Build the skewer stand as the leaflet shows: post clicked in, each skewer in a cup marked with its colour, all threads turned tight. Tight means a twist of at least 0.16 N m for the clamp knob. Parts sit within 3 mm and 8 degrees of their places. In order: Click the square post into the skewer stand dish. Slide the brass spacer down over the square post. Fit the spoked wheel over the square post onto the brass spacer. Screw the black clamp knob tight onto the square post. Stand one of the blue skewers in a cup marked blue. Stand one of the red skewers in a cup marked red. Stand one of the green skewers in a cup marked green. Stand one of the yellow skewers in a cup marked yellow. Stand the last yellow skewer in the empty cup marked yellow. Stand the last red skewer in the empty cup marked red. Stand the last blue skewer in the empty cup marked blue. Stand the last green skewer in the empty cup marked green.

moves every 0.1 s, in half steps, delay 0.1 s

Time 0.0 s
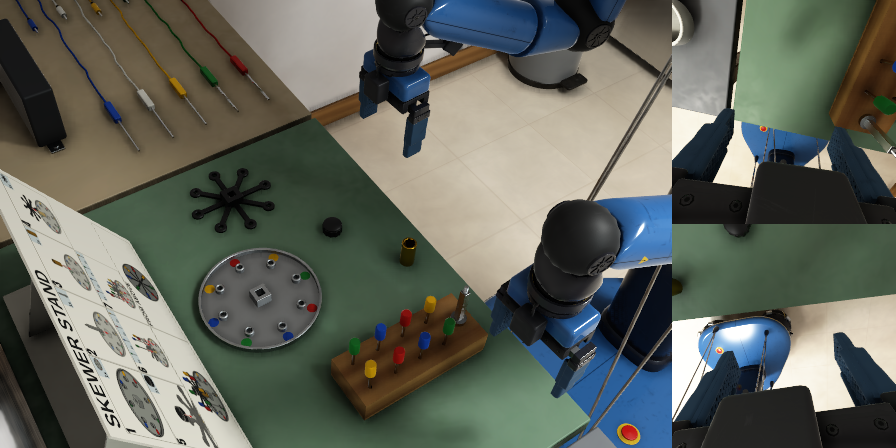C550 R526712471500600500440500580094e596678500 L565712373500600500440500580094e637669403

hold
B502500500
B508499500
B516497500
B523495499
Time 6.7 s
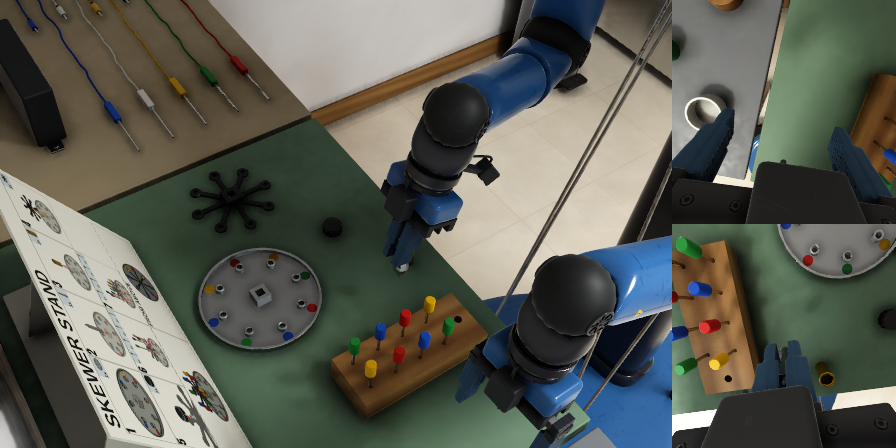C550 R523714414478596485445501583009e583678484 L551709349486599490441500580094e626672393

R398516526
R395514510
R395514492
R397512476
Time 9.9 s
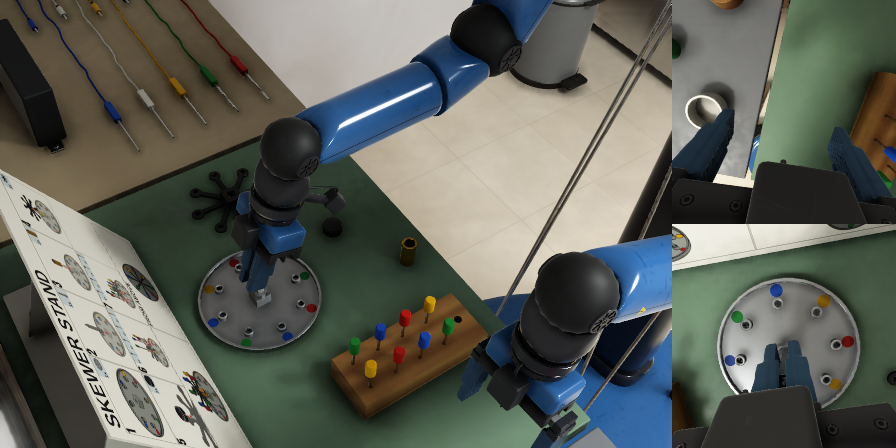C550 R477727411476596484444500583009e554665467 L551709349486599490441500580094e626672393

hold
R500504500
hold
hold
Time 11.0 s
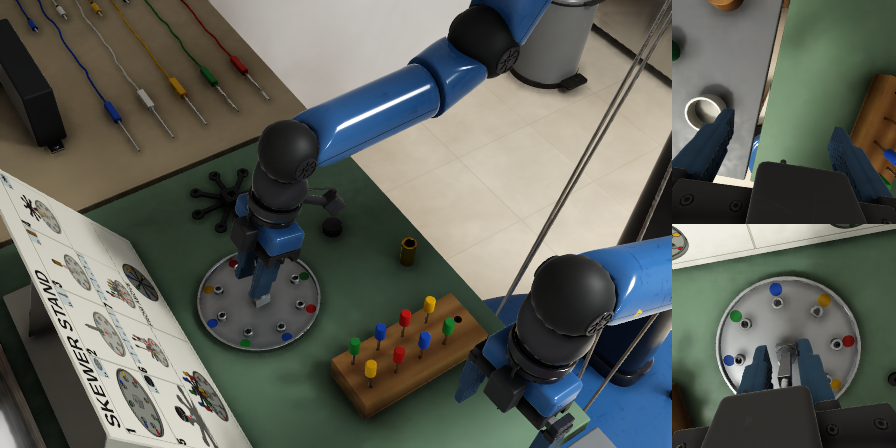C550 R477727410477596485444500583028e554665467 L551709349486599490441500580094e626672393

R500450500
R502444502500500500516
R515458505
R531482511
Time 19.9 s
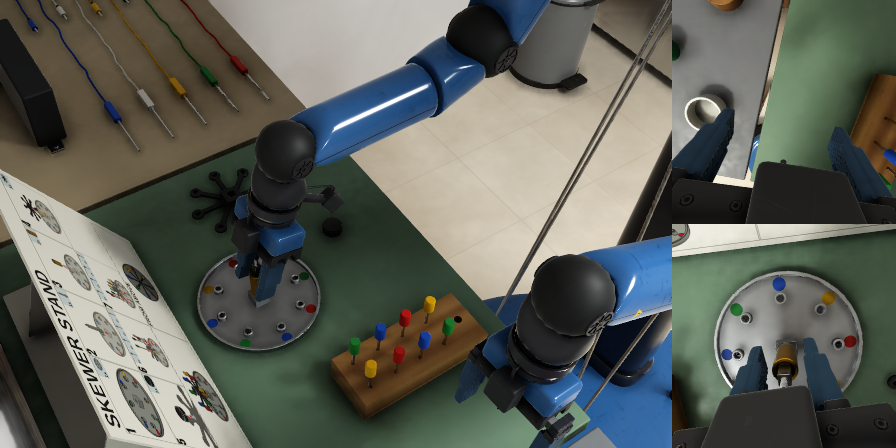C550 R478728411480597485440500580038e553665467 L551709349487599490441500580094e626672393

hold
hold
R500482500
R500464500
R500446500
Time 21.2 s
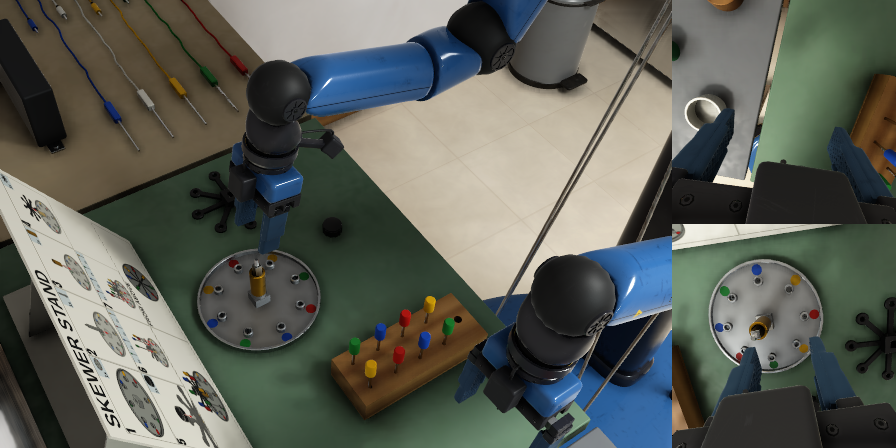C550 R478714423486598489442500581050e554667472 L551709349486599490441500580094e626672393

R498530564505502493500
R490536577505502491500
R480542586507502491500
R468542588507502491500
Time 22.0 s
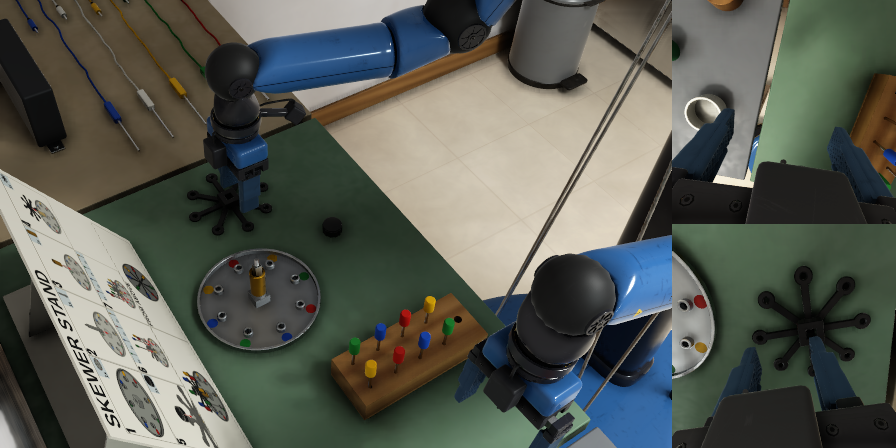C550 R468729454498600498445501583050e546665480 L551709349486599490441500580094e626672393

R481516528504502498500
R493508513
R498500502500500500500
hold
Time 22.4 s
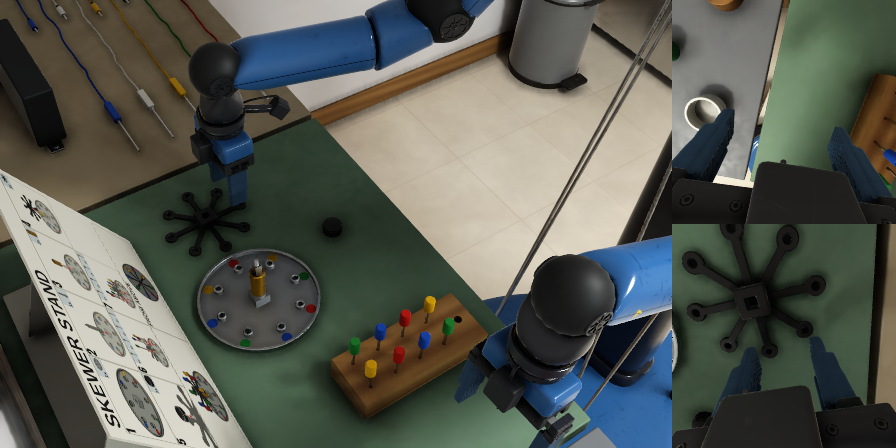C550 R464733460500600500446500584050e540661482 L551709349486599490441500580094e626672393

hold
R491500489498498502500
R482500476497498506500
R470496461493498513500
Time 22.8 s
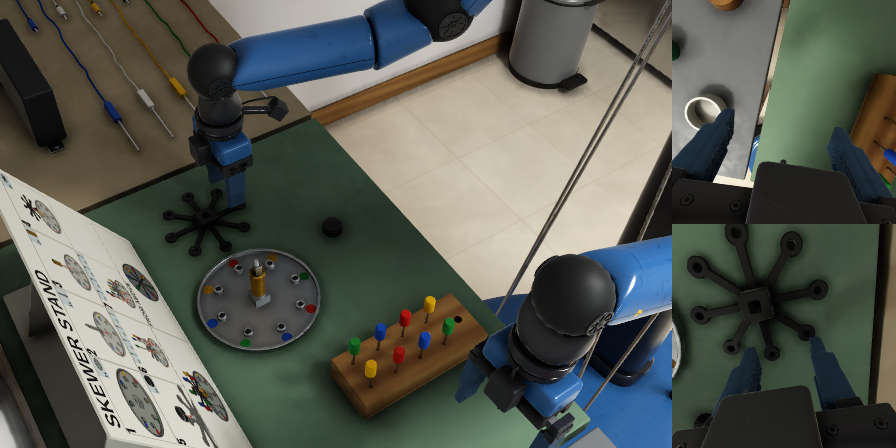C550 R463733458499600499445500583050e540661481 L551709349486599490441500580094e626672393

R463496451491496515500
R468496459491496511500
R477498470493498509500
R488498485
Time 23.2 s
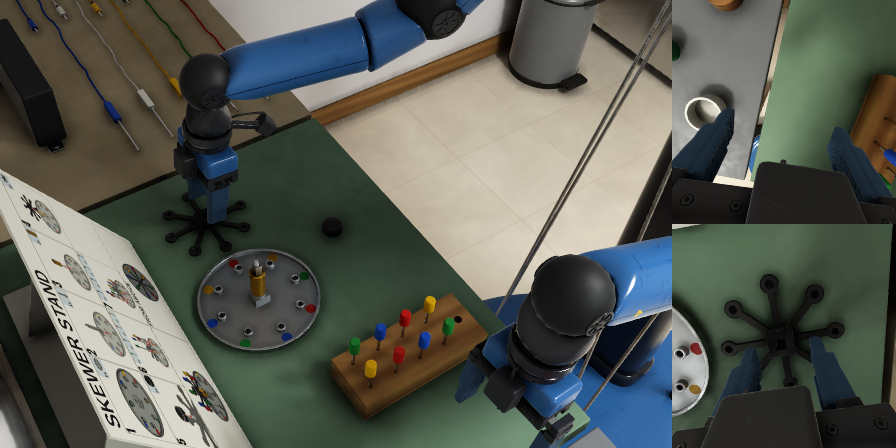C550 R456732449490599493443500582050e536658478 L551709349486599490441500580094e626672393

hold
hold
hold
R500512502
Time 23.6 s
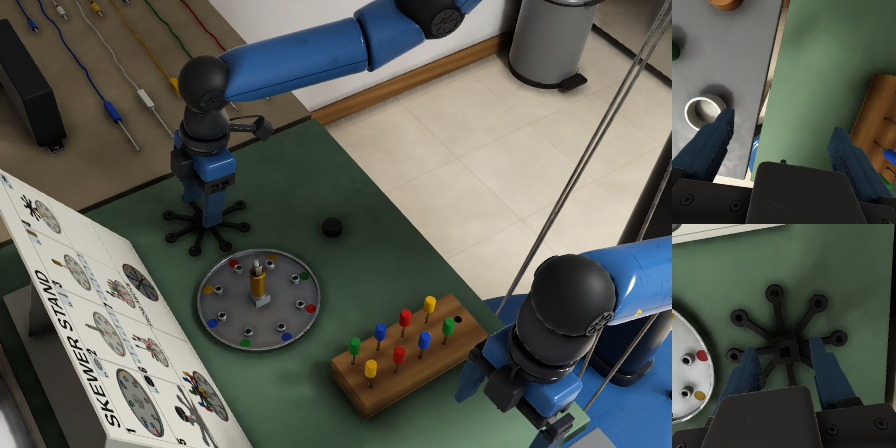C550 R455732448489599492443500582050e536657477 L551709349486599490441500580094e626672393

R500522502
R500522500
R500518500
R502510500
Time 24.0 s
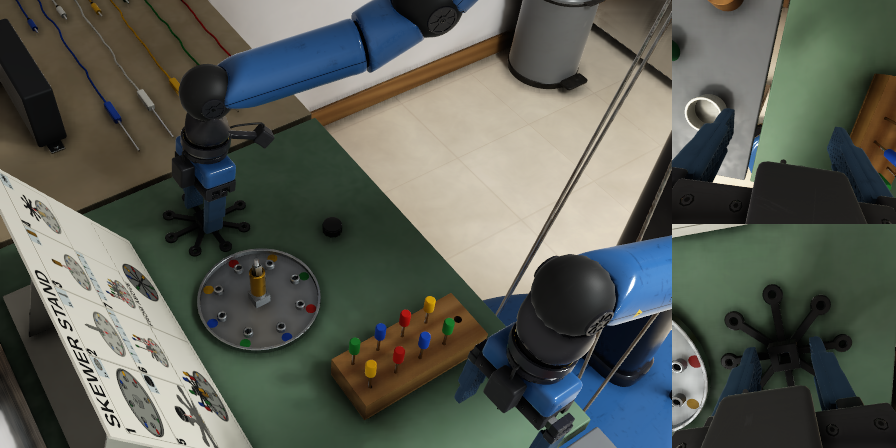C550 R455736448489599492443500582050e535656477 L551709349486599490441500580094e626672393

hold
hold
R500500502500500500460
R500500502500500500460
R500500500500500500460
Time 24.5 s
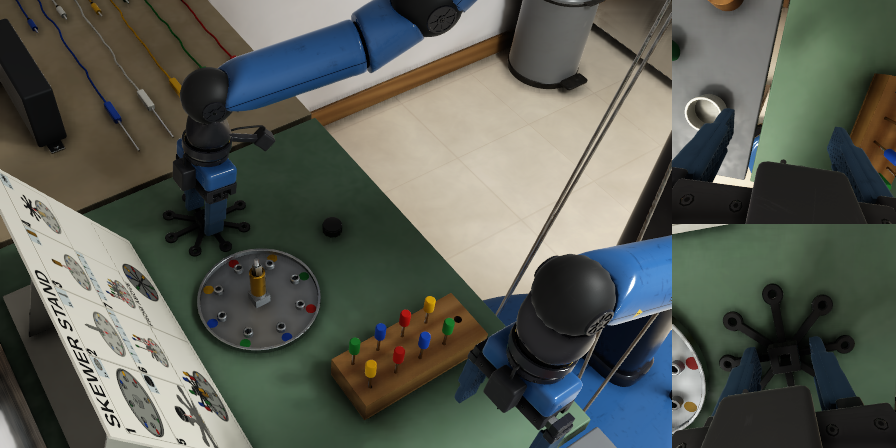C550 R455737448489599492443500582050e534656477 L551709349486599490441500580094e626672393

R500500500500500500460
R500498500500500500469
hold
hold
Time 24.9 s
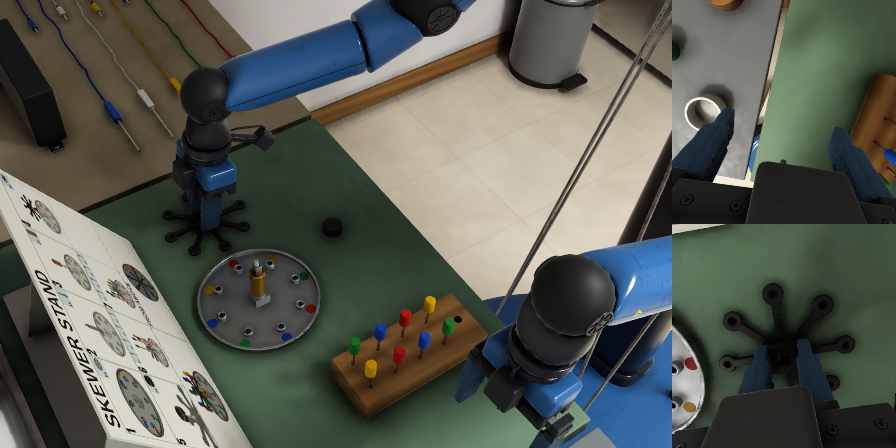C550 R455737448489599492443500582027e534656477 L551709349487599490441500580094e626672393

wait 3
R500482500
R502460498
R504436496
R507414489
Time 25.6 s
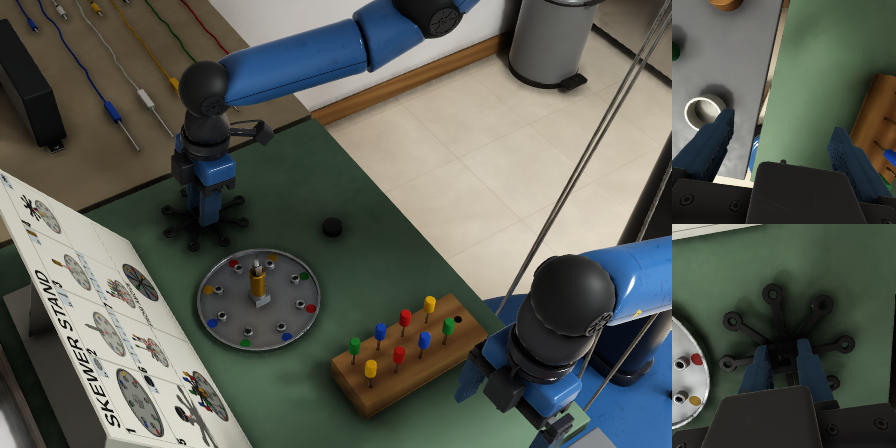C550 R455733448489599492443500582027e536657477 L551709349487599490441500580094e626672393

R516404478500502500500
R525408463
R536434440
R546460421
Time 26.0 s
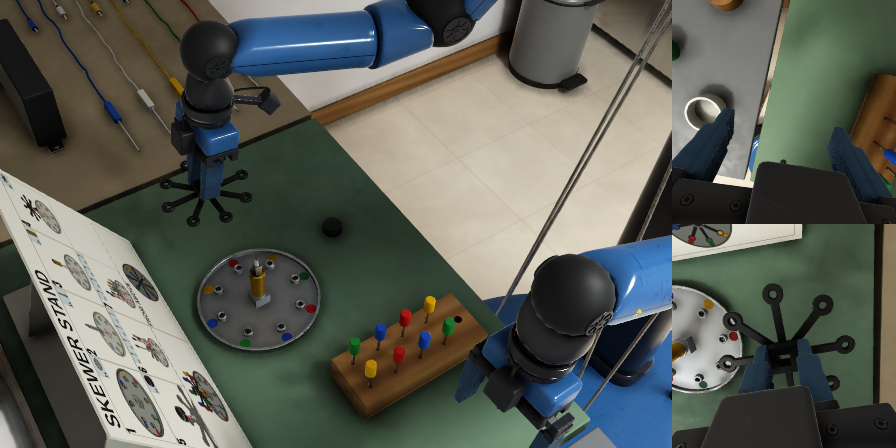C550 R458713443488599492444500583027e540660476 L551709349487599490441500580094e626672393

R553482410
R557494408500502498500
R556500414
R549504423
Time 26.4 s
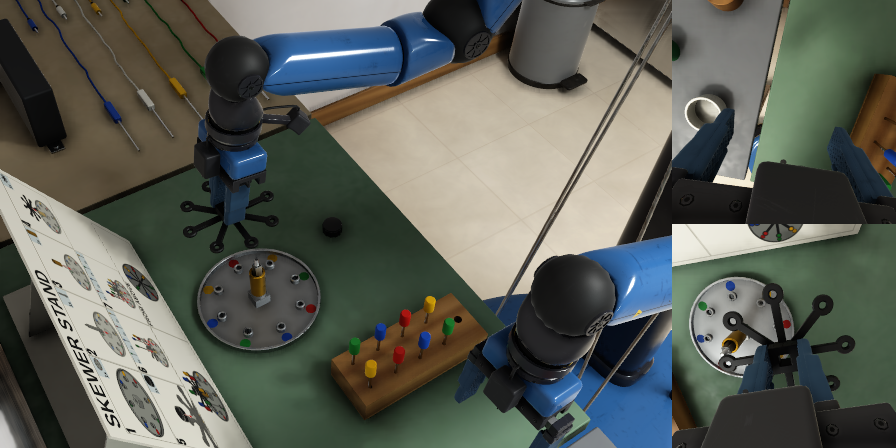C550 R470708425489599492444500583027e545661469 L551709349487599490441500580094e626672393

R535512444
R521516468
R509512487
hold
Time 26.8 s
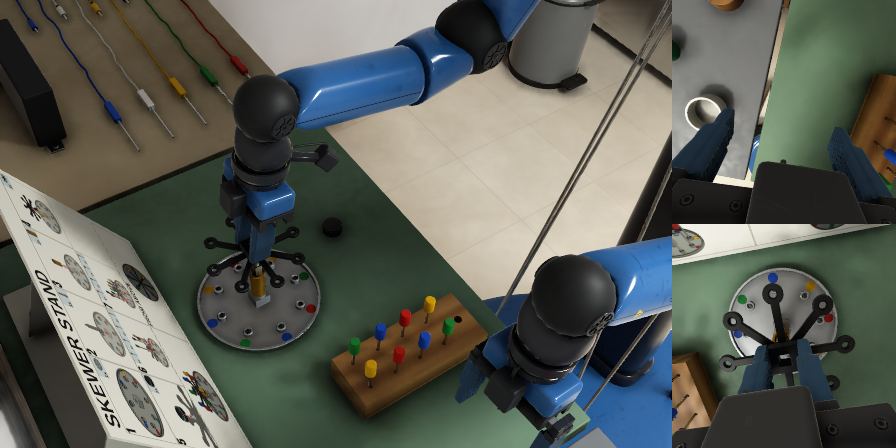C550 R478710412489599492444500583027e548661464 L551709349486599490441500580094e626672393

R500500500
hold
R500500500
R498508500
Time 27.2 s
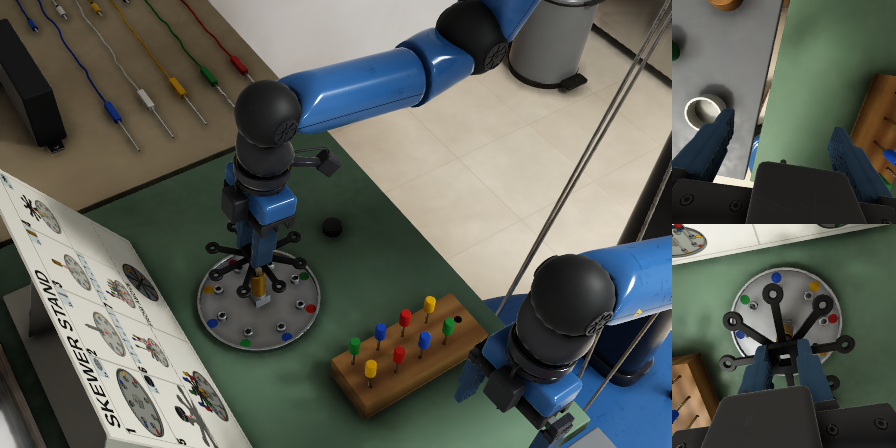C550 R478711411489599492444501583027e548661464 L551709349486599490441500580094e626672393

R498516498
R498520498
R500522500
R500520500
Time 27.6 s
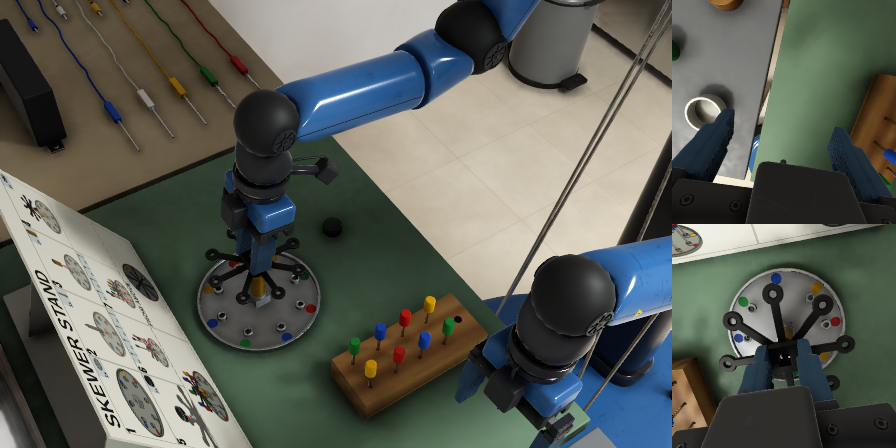C550 R478715411489599492444500583027e548661464 L551709349486599490441500580094e626672393

R500518500
R498520500
R498516500
R498510500
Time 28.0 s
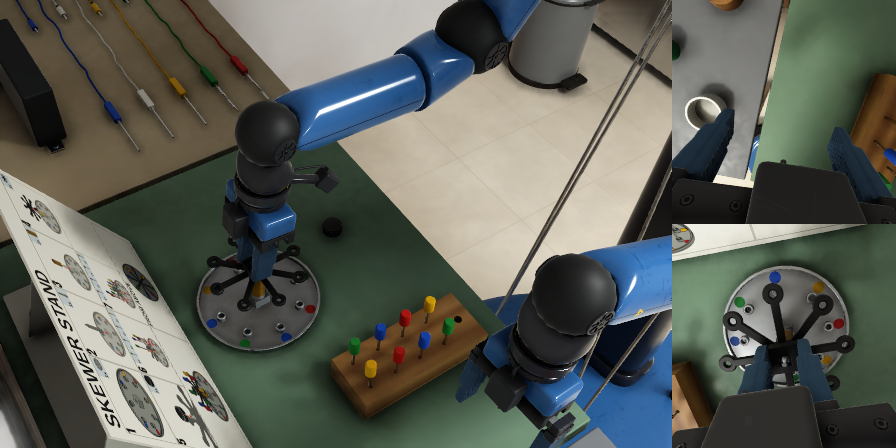C550 R478720411489599492444501583027e548661464 L551709349486599490441500580094e626672393

hold
R500502500
hold
R500502500500500500517
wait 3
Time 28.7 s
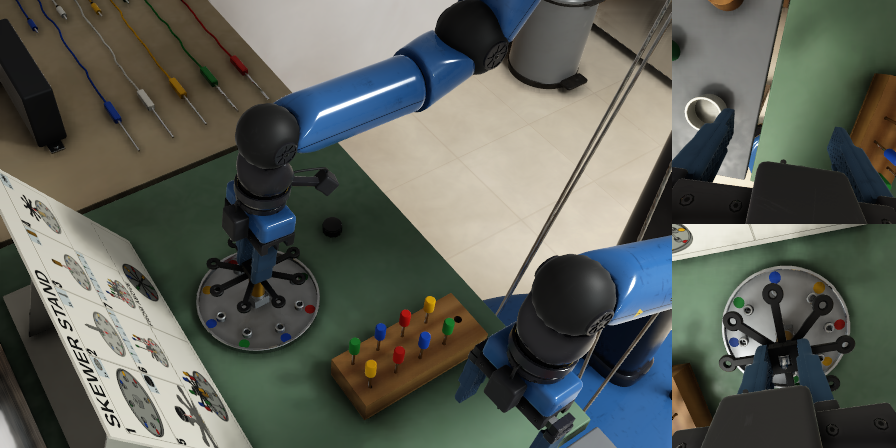C550 R478720411489599492444500583027e548661464 L551709349486599490441500580094e626672393

hold
hold
hold
hold
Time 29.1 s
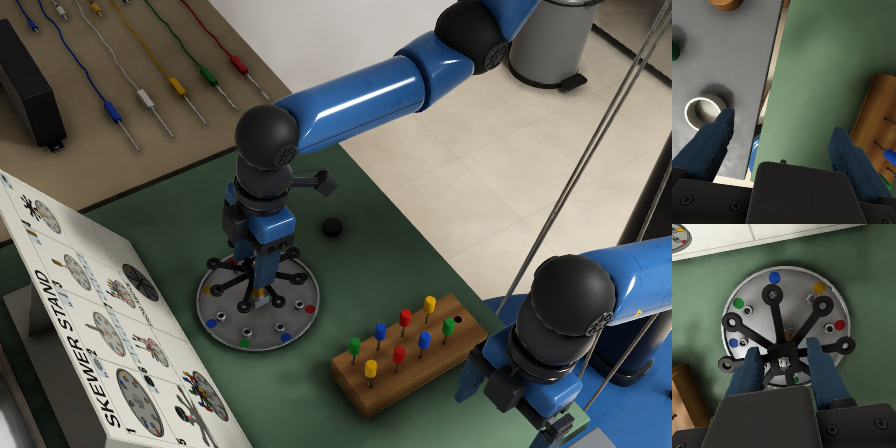C550 R478720411489599492444500583044e548661464 L551709349487599490441500580094e626672393

R500480500
R502466502500496500508
R514472515500478500500
R525488530502456498500
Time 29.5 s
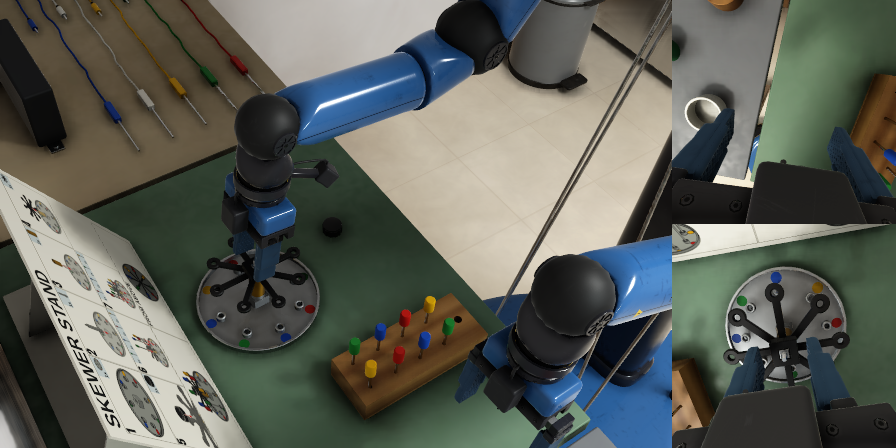C550 R479715412489599491438500579045e549662465 L551709349486599490441500580094e626672393

R536496543504440498500
R543498552504430498500
R546502558504426498500
R546502558506424497500
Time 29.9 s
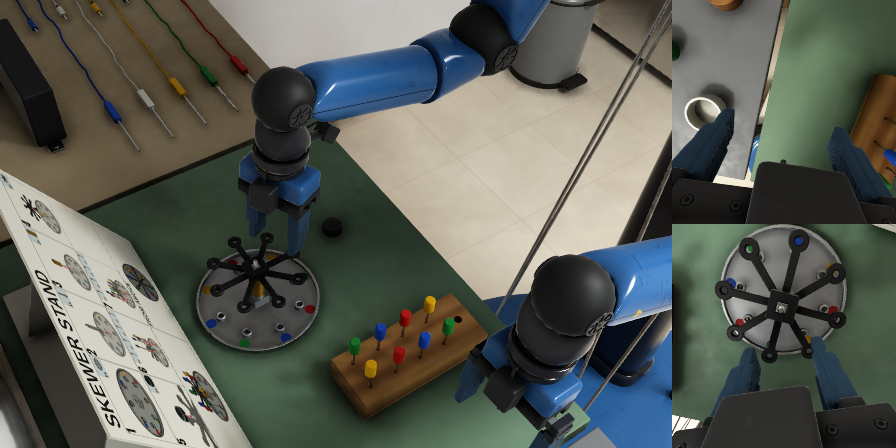C550 R486715422495599490411500545052e554666471 L551709349486599490441500580094e626672393

R546500556506424497500
R546502554506424499500
R541506550506424499500
R537512547506424499500
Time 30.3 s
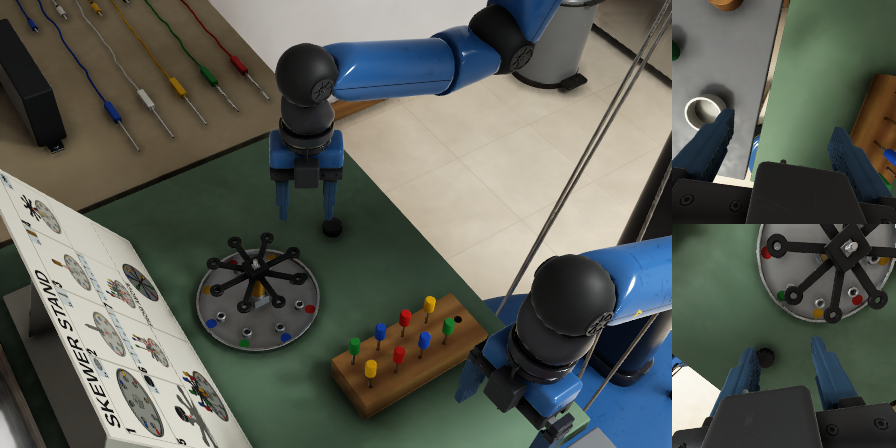C550 R496715434501600493401500489052e562672478 L551709349486599490441500580094e626672393

R530520541504424502500
R525528534504424502500
R521538526504424504500
R514546521504424504500
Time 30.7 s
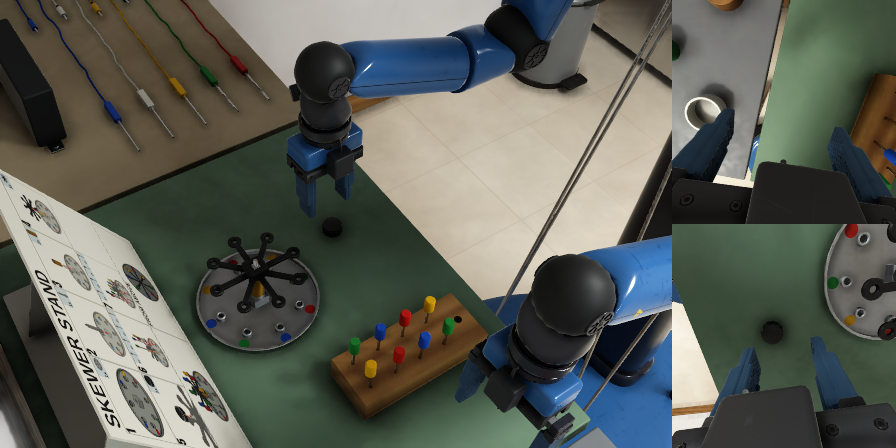C550 R503721443502600498428500431052e570675484 L551709349486599490441500580094e626672393

R510548515502432504500
R505544508502444504500
R502534504502460502500
R502522502500472502500
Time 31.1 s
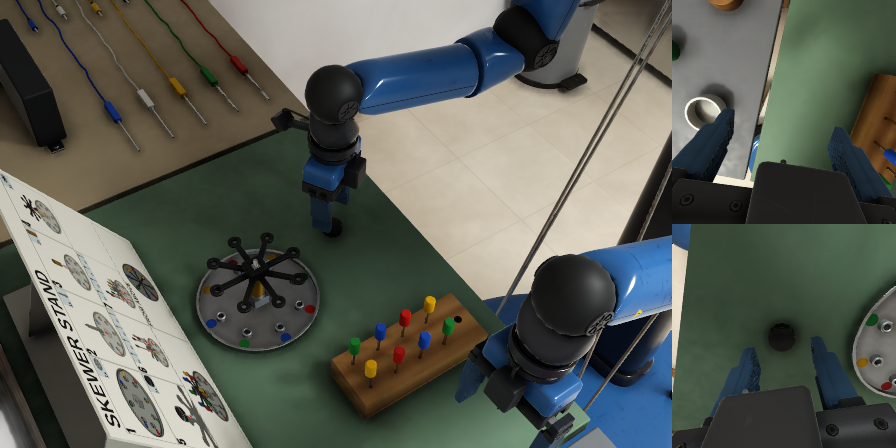C550 R504731445501600500464501407052e573676485 L551709349486599490441500580094e626672393

R500510500
hold
R500498500500500500500
hold
R500502500
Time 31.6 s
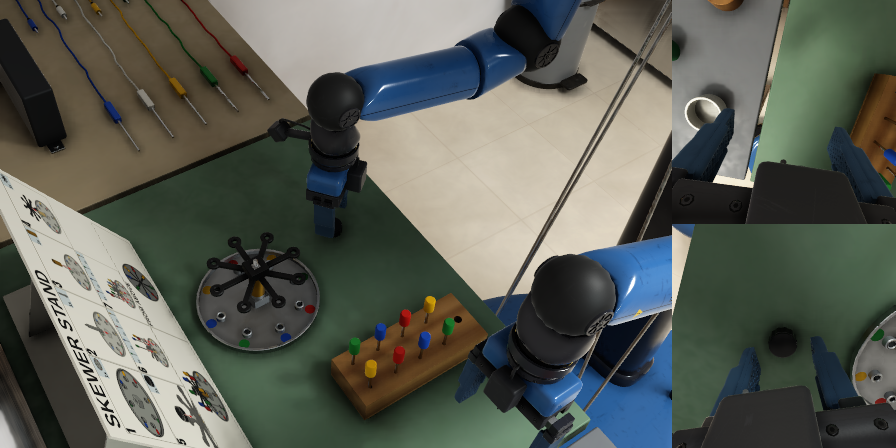C550 R504732445500600500469500405052e573676485 L551709349486599490441500580094e626672393

R504514500
R508524499
R508524499
R504520500
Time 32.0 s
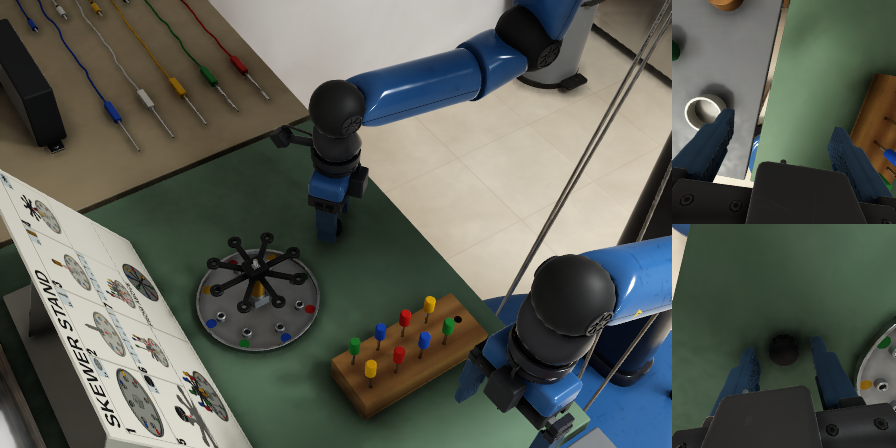C550 R505736445500600500469500405052e574676486 L551709349486599490441500580094e626672393

hold
R500502500
R500500500
R500500500500500500460
R500500500500500500460
R500500500500500500460
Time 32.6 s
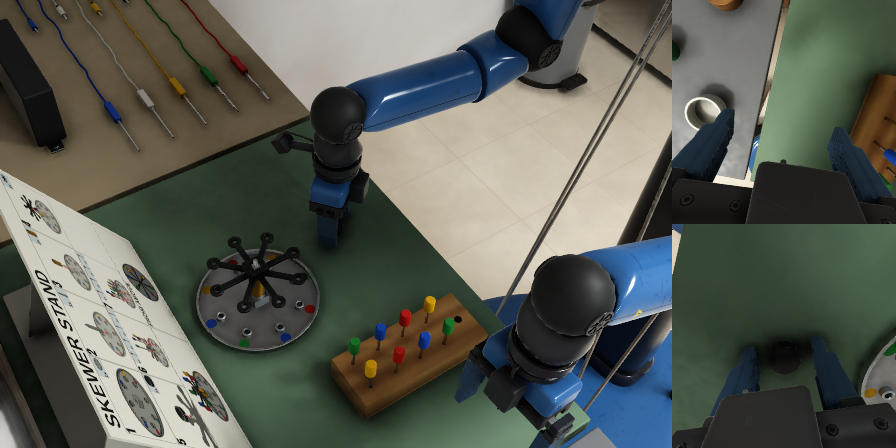C550 R505738445500600500469500405052e574677486 L551709349486599490441500580094e626672393

R500498500500500500460
R500498500500500500468
hold
hold
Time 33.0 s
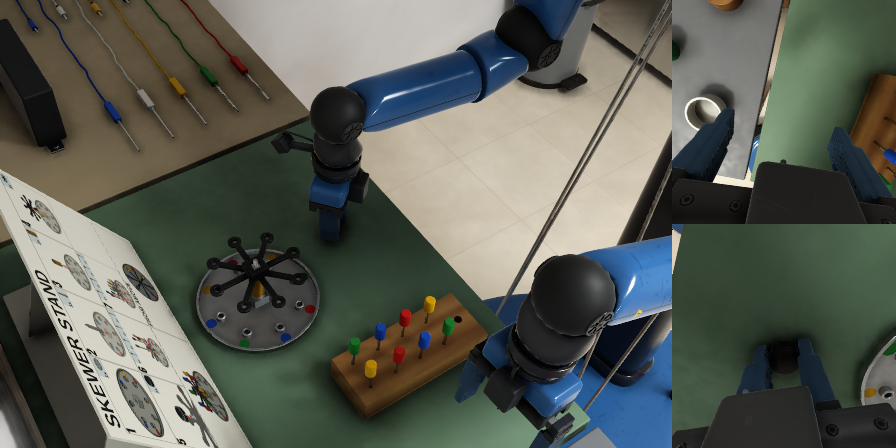C550 R505738445500600500469500405028e574676486 L551709349486599490441500580094e626672393

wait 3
R500488500500496500500
R500472498500494500500
R495456492500488500500
R486442485500482500500
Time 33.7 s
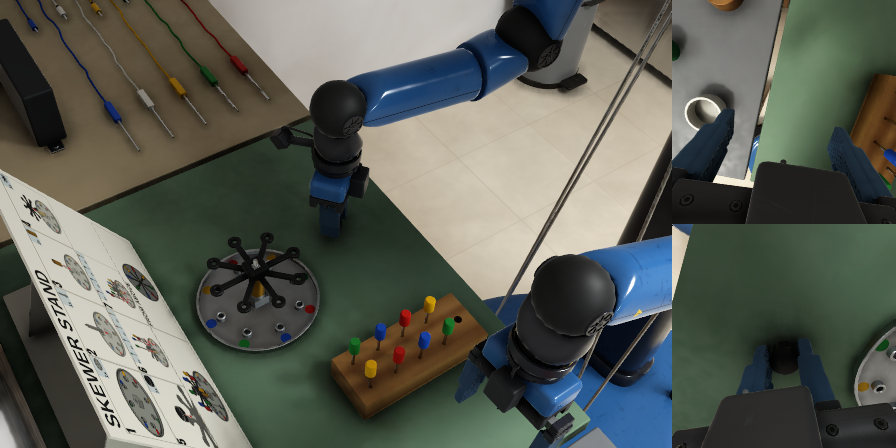C550 R505734445500600500473500404028e574676486 L551709349486599490441500580094e626672393

R473434469500478500500
R461434454500476500500
R452440442500474500500
R448446437500474498500
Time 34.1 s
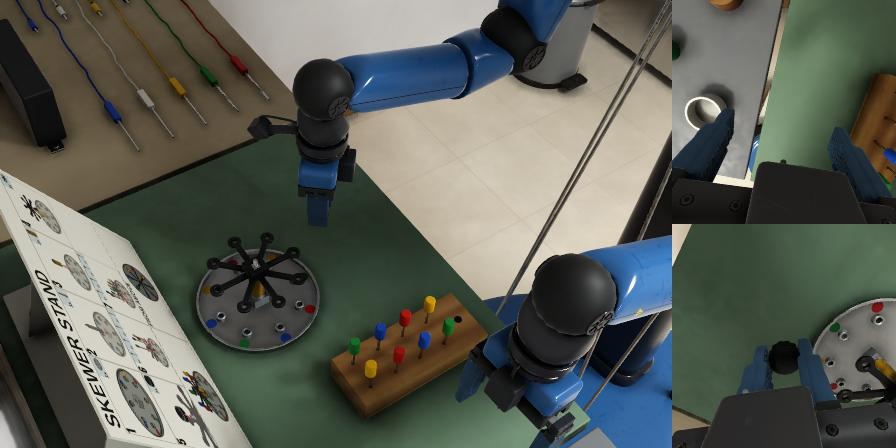C550 R498720437500600500490500401028e567674480 L551709349486599490441500580094e626672393

R447448435500476500500
R445450435500476500500
R445456435500474500500
R448466437498474500500
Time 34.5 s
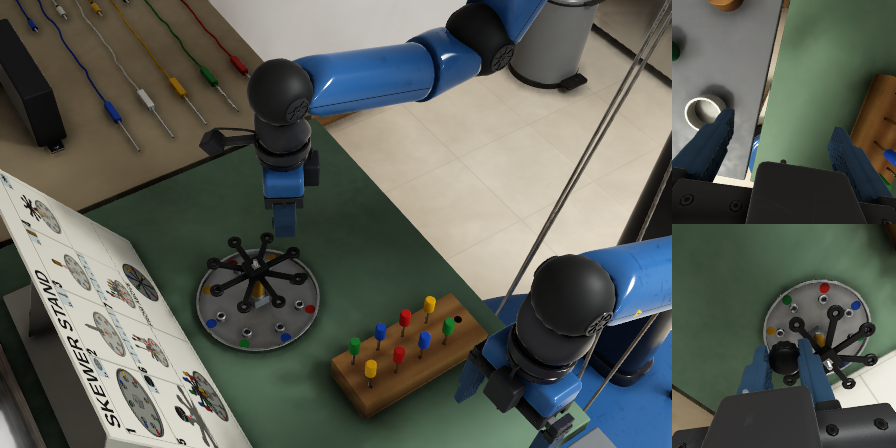C550 R486709422501600501509501400028e552665469 L551709349486599490441500580094e626672393

R457494448498474502500
R470522465498474502500
R484530481498480500500
R495526494500488500500
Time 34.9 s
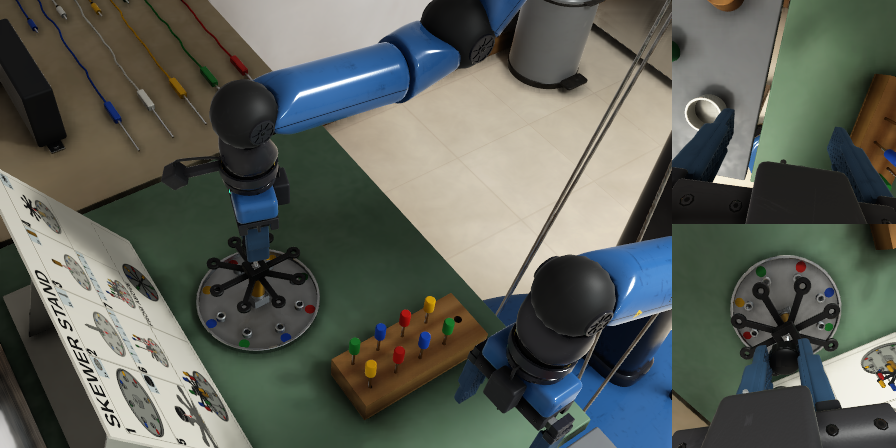C550 R478710412501600500528500404028e543655460 L551710349487599490441500580094e626672393

R500514500
hold
hold
hold
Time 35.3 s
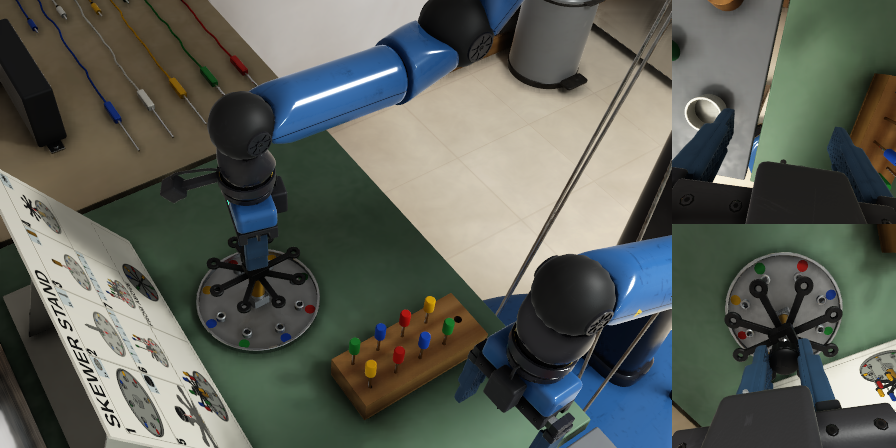C550 R478712412500600500532500405028e542654459 L551709349486599490441500580094e626672393

R504506502
R508514501
R506516501
R502514502
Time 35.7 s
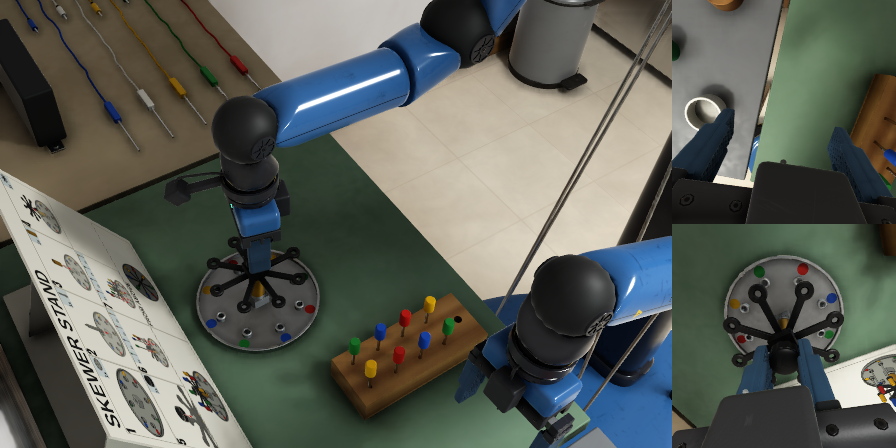C550 R479715412500600500532500405028e543655459 L551709349487599490441500580094e626672393

R500508500
hold
hold
R500502500500548500500
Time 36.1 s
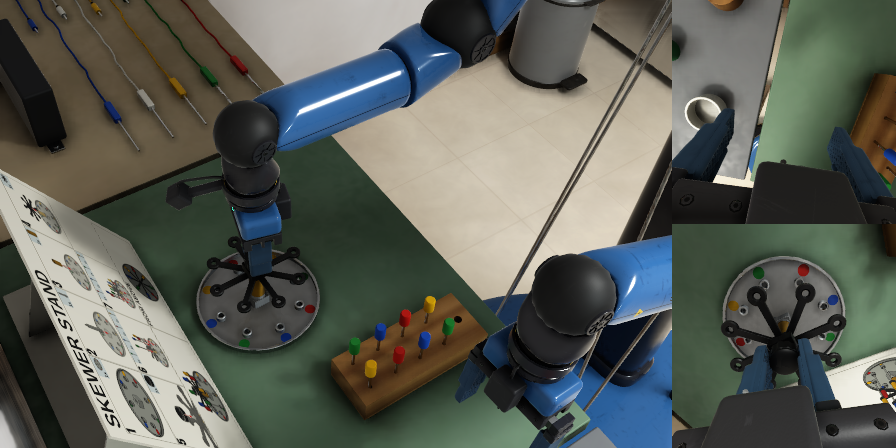C550 R479716412500600500532500405028e543655459 L551709349486599490441500580094e626672393

R500502500500598500500
R500502500500616500500
R500502502500616500500
R500502502500618500500
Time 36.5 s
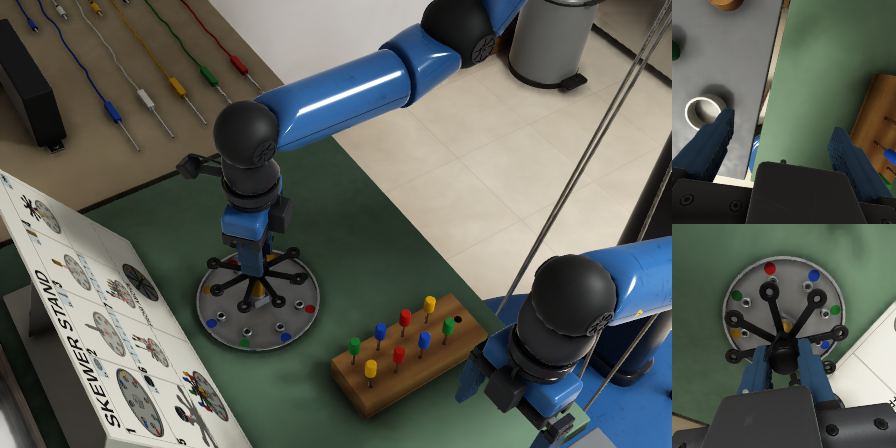C550 R479716412500600500464500407028e543655459 L551709349486599490441500580094e626672393

R500502502500618500500
R500502502502616500500
R500502504502616500500
R502502504500618500500
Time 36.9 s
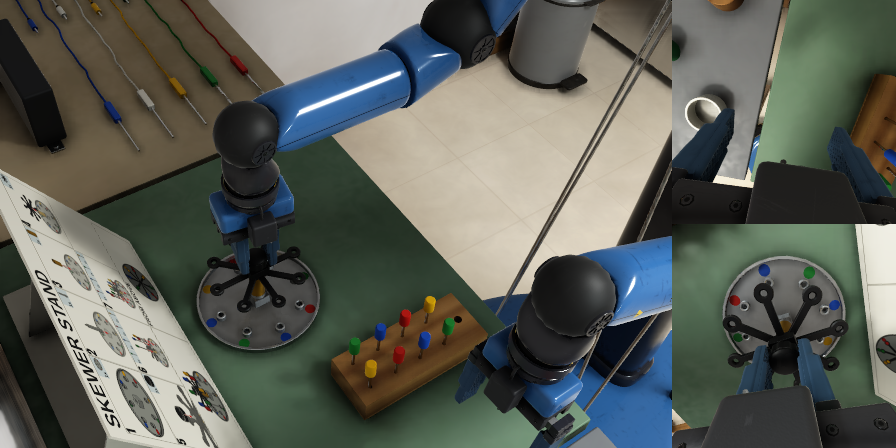C550 R479716411500600500405500469028e543655459 L551709349486599490441500580094e626672393

R502502504500616500500
R502502502500616498500
R502502500500618498500
R502502500502618500500
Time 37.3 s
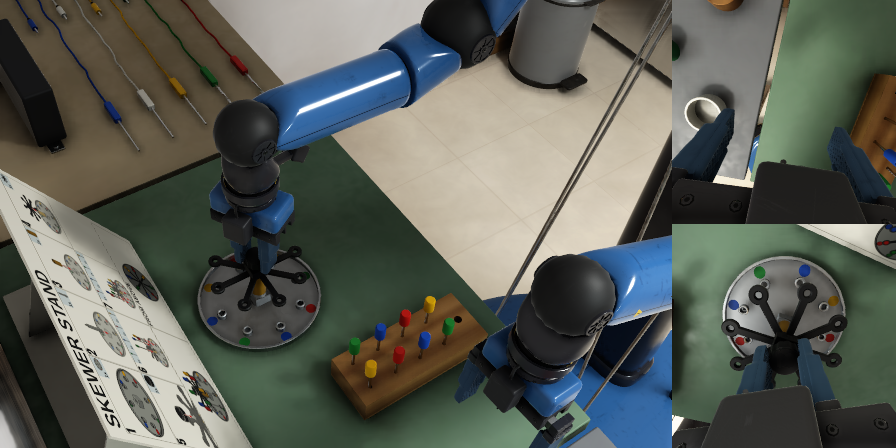C550 R479716412500600500416500554028e543655460 L551709349486599490441500580094e626672393

R504502500500616498500
R504502500500616498500
R502502500500618500500
R504502498500616500500
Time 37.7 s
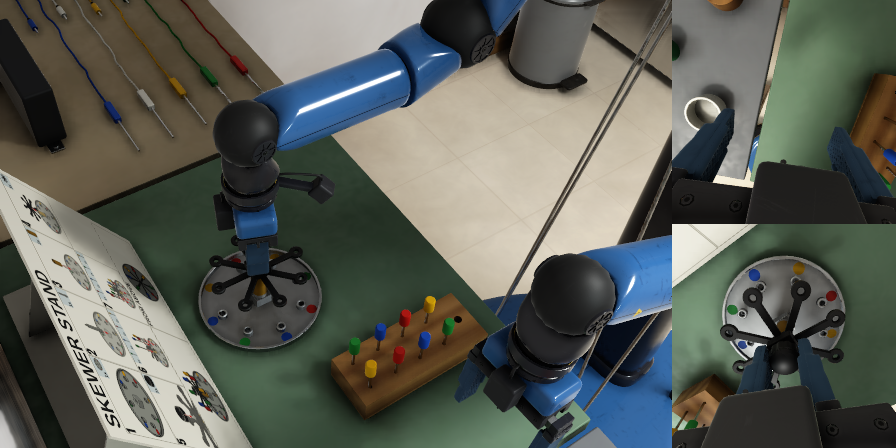C550 R479716412500600500490500599028e543655460 L551709349486599490441500580094e626672393

R502502498500616498500
R502502498500616500500
R500502498500618500500
R500502498500616500500
